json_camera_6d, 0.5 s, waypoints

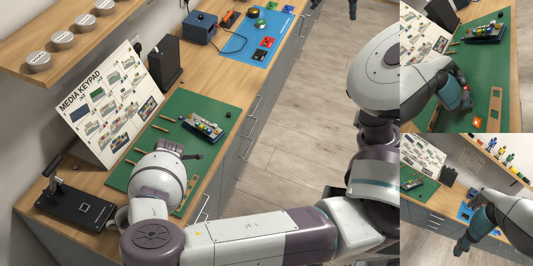R 480 -443 1279, -1 64 77, -86 -40 32, 119, tips 21 -14 152, 30 130 154, 6 130 155. L -97 139 1299, 1 71 70, 22 68 -70, 7, tips 24 -38 134, 27 -76 135, 9 -54 92. Camera 1097, 1 -64 -77
{"right": {"position": [0.480, -0.443, 1.279], "rotation": [-0.514, 0.654, -0.556, -0.858, -0.400, 0.323], "gripper": 0.119, "thumb": [0.021, -0.014, 0.152], "index": [0.030, 0.130, 0.154], "middle": [0.006, 0.130, 0.155]}, "left": {"position": [-0.097, 0.139, 1.299], "rotation": [0.975, -0.165, 0.149, 0.222, 0.680, -0.699], "gripper": 0.007, "thumb": [0.024, -0.038, 0.134], "index": [0.027, -0.076, 0.135], "middle": [0.009, -0.054, 0.092]}}

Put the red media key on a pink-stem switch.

{"right": {"position": [0.480, -0.443, 1.279], "rotation": [-0.514, 0.654, -0.556, -0.858, -0.400, 0.323], "gripper": 0.119, "thumb": [0.021, -0.014, 0.152], "index": [0.030, 0.130, 0.154], "middle": [0.006, 0.130, 0.155]}, "left": {"position": [-0.098, 0.139, 1.299], "rotation": [0.975, -0.165, 0.149, 0.222, 0.680, -0.699], "gripper": 0.001, "thumb": [0.024, -0.040, 0.132], "index": [0.027, -0.072, 0.135], "middle": [0.009, -0.054, 0.092]}}
